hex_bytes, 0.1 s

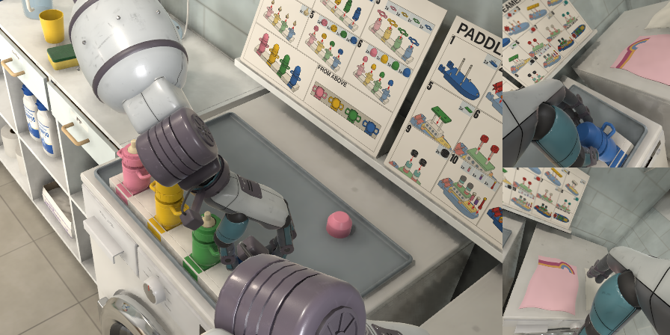R 160 608 327, 0 100 0, 97 -1 26, 119, tips 21 -14 152, 30 130 154, 6 130 154. L 49 776 668, -2 100 0, -97 -2 -26, 38, tips 21 -29 153, 34 -88 155, 8 -86 154. Camera 912, 4 66 75, 100 -6 0

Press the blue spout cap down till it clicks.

800800800800800800000800800800800800800800800800800803827800800800CFD800800800800800800800800800
